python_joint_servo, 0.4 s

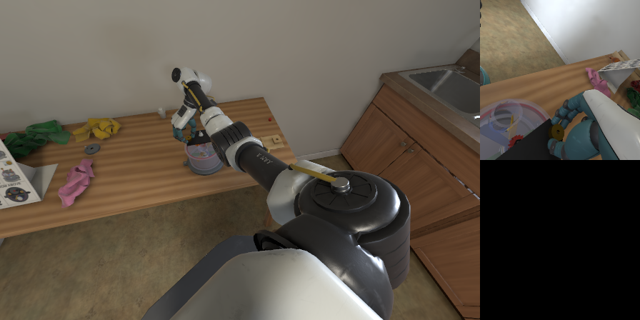R joints 56 14 47 46 -105 -87, 583 -261 144, 0 0 -100, 4 100 0, 20, tips 15 29 125, 24 63 126, 6 64 126, -10 41 66, -21 39 59. Torso joints 456. Base. Head -43 53. Camera 47 -54 690, 44 -41 -80, -68 -73 0
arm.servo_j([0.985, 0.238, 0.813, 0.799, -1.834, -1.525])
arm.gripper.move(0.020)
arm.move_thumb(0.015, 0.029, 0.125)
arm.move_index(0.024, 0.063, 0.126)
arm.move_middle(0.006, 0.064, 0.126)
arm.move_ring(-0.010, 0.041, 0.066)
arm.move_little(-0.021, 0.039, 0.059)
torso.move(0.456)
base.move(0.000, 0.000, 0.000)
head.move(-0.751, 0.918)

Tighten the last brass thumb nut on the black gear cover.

arm.servo_j([0.737, 0.270, 1.251, 0.792, -1.669, -0.977])
arm.gripper.move(0.003)
arm.move_thumb(0.017, 0.044, 0.120)
arm.move_index(0.023, 0.055, 0.123)
arm.move_middle(0.006, 0.057, 0.123)
arm.move_ring(-0.010, 0.041, 0.061)
arm.move_little(-0.021, 0.039, 0.056)
head.move(-0.749, 0.919)
